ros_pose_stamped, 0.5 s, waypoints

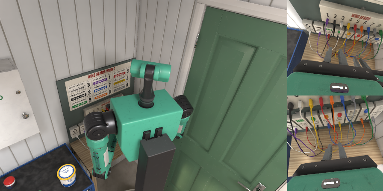R 499 -25 236, 64 18 -75, 34 -94 6, 22. L 462 98 319, 64 23 -74, 34 -94 0, 22. Base. Camera -586 339 1342, 72 -36 -59, -39 -92 9
right_pose: {position: {x: 0.4990, y: -0.0249, z: 0.2360}, orientation: {x: -0.920, y: -0.172, z: -0.352, w: 0.030}}
right_gripper: {position: 0.0217}
left_pose: {position: {x: 0.4623, y: 0.0983, z: 0.3191}, orientation: {x: -0.918, y: -0.161, z: -0.357, w: 0.062}}
left_gripper: {position: 0.0216}
base: {forward: 0.0000, left: 0.0000, turn_left: 0.000}

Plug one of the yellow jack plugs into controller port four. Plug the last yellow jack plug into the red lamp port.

finished: true
